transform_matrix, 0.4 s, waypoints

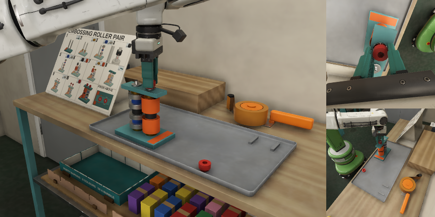R 761 81 182, 0 0 -100, -82 -57 0, 30. Camera 248 -585 432, 60 71 -37, 76 -64 0
matrix: 0.571 -0.821 0.002 0.761 -0.821 -0.571 0.000 0.081 0.001 -0.002 -1.000 0.182; gripper: 0.030

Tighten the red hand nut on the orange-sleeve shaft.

matrix: 0.517 -0.856 0.001 0.761 -0.856 -0.517 0.000 0.081 0.001 -0.001 -1.000 0.182; gripper: 0.044
